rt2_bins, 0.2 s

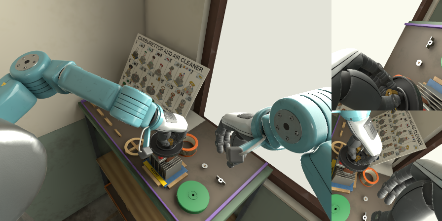R 478 -239 265, 0 0 -100, 76 66 0, 22, tips 15 28 125, 24 65 125, 7 66 126. L 522 -75 164, 17 18 -97, -83 55 -5, 6, tips 18 -37 123, 23 -58 124, 6 -58 124. Base. Camera 160 -263 620, 67 38 -64, 52 -85 4

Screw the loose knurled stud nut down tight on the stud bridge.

0 128 128 128 128 128 128 195 128 128 128 128 128 128 128 128 128 128 129 128 129 127 47 255 127 130 129 128 128 128 127 127 128 128 128 128
